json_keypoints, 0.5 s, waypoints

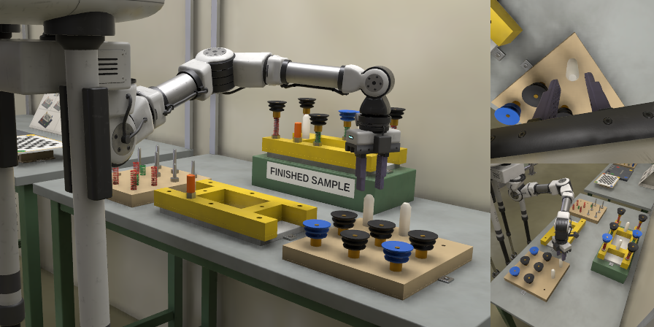R 744 -274 91, 0 0 -100, 92 -40 0, 38. Base. Camera -397 -976 407, 71 67 -21, 69 -72 2
{"arm": {"points": [744.1, -274.3, 211.0, 717.7, -262.4, 91.0, 770.7, -285.6, 91.0]}, "base": [0.0, 0.0, 0.000]}

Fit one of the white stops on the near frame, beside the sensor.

{"arm": {"points": [744.1, -274.4, 158.3, 718.0, -262.5, 38.2, 770.9, -285.9, 38.4]}, "base": [0.1, -0.1, 0.000]}
